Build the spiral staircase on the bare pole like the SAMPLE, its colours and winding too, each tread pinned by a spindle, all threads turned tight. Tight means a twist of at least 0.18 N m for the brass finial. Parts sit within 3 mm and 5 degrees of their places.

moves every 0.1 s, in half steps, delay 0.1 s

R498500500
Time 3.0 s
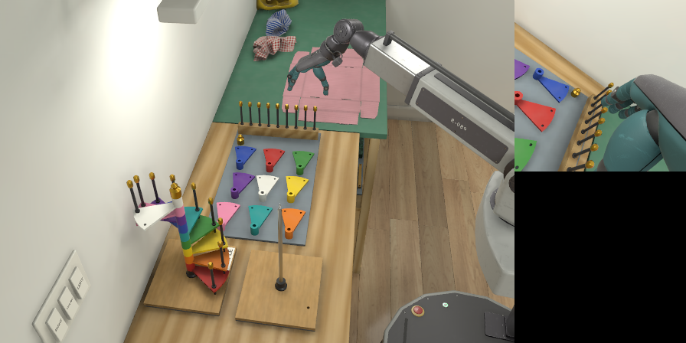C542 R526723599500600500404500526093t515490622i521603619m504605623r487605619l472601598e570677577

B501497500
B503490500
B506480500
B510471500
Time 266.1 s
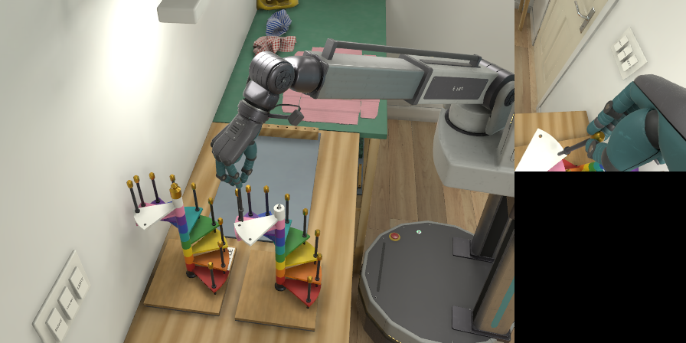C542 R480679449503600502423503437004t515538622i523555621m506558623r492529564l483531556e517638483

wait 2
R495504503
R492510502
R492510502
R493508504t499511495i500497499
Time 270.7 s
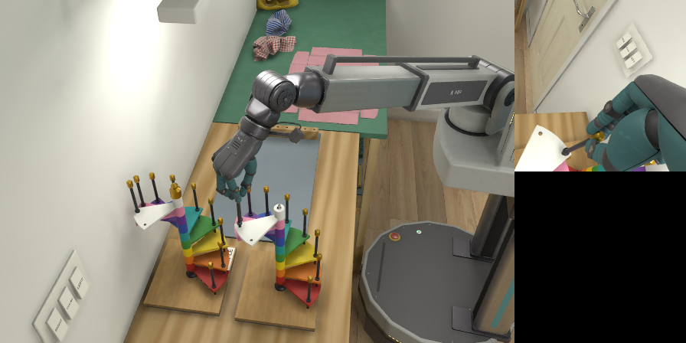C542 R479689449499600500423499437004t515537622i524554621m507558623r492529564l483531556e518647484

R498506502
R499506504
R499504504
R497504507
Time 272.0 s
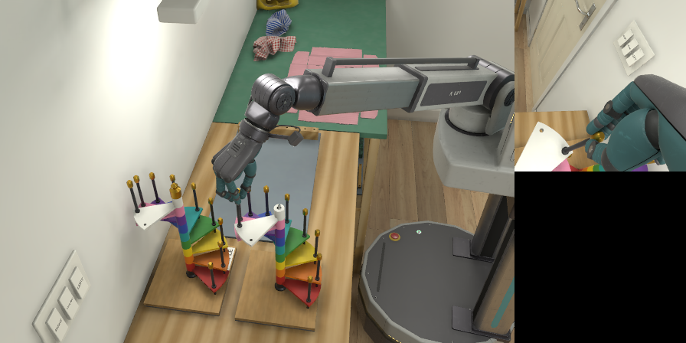C542 R479691449499600500423499437005t515537622i524555621m507559623r492529564l483531556e518649485

R499498504t500499500i500501500m500501500r500500499
Rt500499500i500501501r501500500
Rt500497500i500503501m500503500
R498500502t500494500i500509502m500507500r500500503l500500503
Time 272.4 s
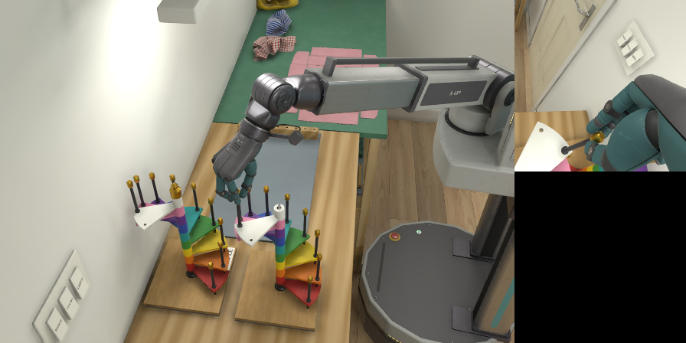C542 R479691449499600500423499437008t515535622i524556621m507561623r492529564l483531556e518649485

Rt500491500i500512502m500509500r499500503l500500508
Rt500490500i500513501m500510500r499501509l500500506
Rt500489500i500512500m500510500l500501509
Rt500489500i500511500m500510500r499501504
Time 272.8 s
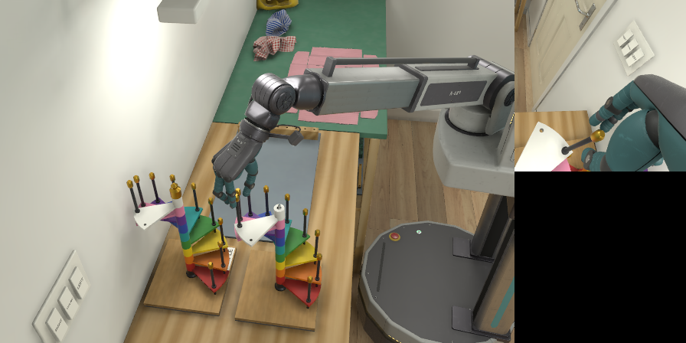C542 R479691449499600500423499437031t515525622i524570624m507571623r492529571l483530563e518649485

Ri500507499r499501503l500501505
Rm500503500r500501503l500501504
Rr500501503l500501502
Rl500501502
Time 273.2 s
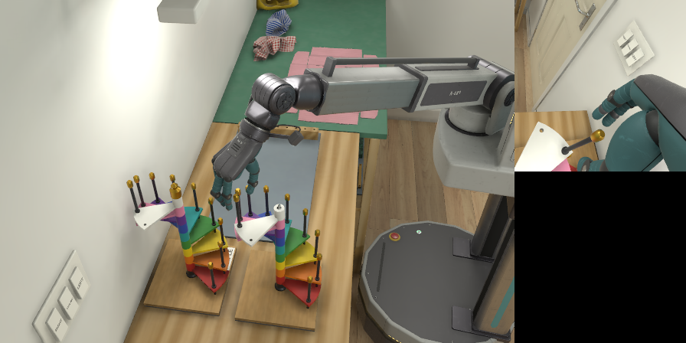C542 R479691449499600500423499437048t514516622i524578623m507579623r492531577l482531569e518649485

R499488504500502500500l500501502
R497470507500504500500
R493466524498506498500
R486478555497510497500
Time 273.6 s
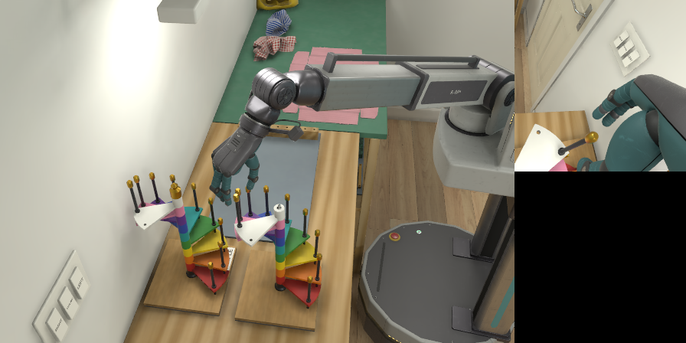C542 R479687450499600499421499438049t514516622i524579623m507579623r492531578l482532570e518646485

R480494583495512497500
R477512598495510497500
R477526606497506497500
R479532607500504498500
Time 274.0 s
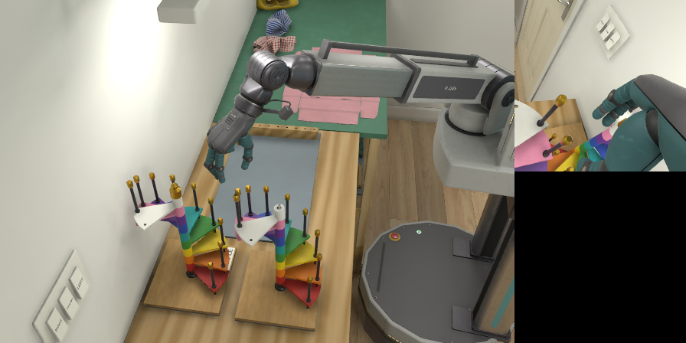C542 R475687468501600496417499444049t514516622i524579623m507579623r492531578l482532570e516646498

R483536604500504498500
R486542602
R488544601
R490544601500500500500
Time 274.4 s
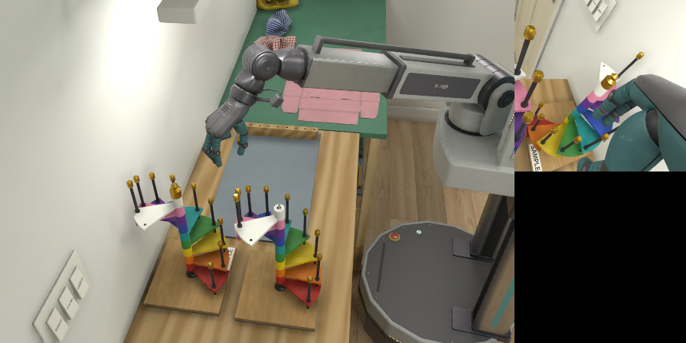C542 R471696490502600495416499446049t514516622i524579623m507579623r492531578l482532570e514653518

R492546602
R494550602
R498550599500498498500
R500550598
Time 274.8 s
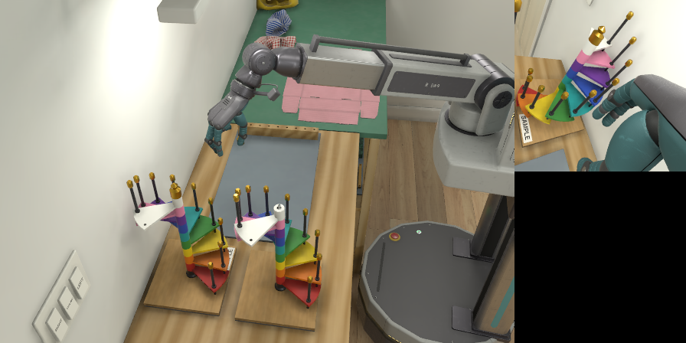C542 R470705509502600495416499446049t514516622i524579623m507579623r492531578l482532570e514662537

R500550598502496500500
R502552598
R502552598502496500500
R502550598
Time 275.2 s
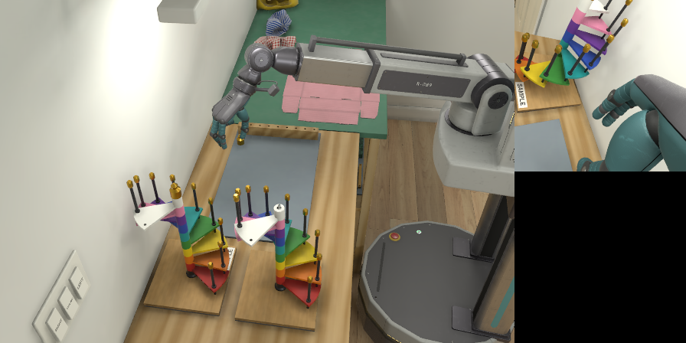C542 R471718533502600495417499444049t514516622i524579623m507579623r492531578l482532570e515672555

R502550600502496500500
R504552600502496502500
R504550600502496502500
R502550600502494500500
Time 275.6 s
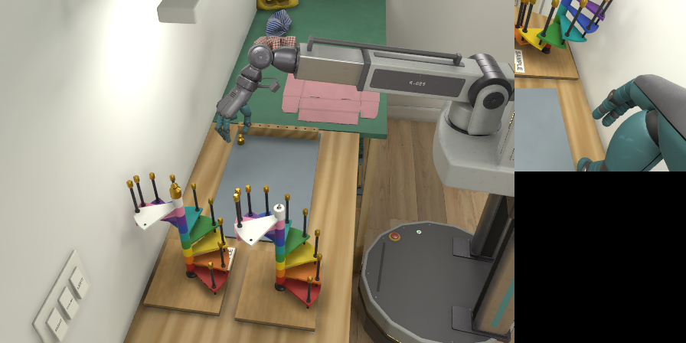C542 R471729554502600496419499441049t514516622i524579623m507579623r492531578l482532570e515682573

R500550598502494500500
R500550598502496500500
R500550598502496502500
R500552598502494502500
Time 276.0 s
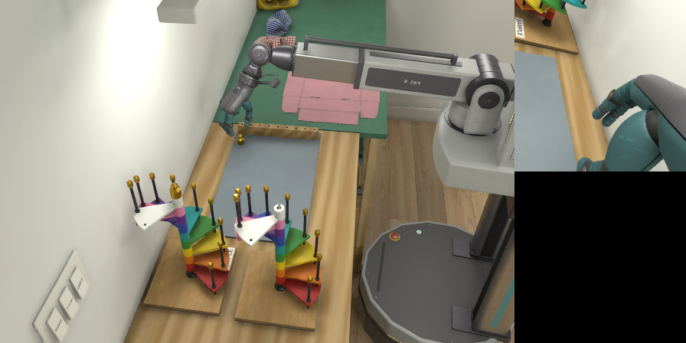C542 R472740575502600497422500438049t514516622i524579623m507579623r492531578l482532570e515691591

R497554597502494500500
R495556595502494500500
R494560590502494502500
R492566584502492502500
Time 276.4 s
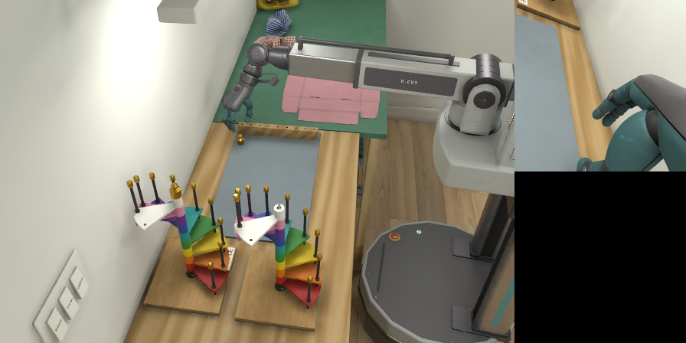C542 R471751594502600498424500435049t514516622i524579623m507579623r492531578l482532570e513701610

R494564565502494500500
R497552540502494500500
R498534517502496502500
R499516506
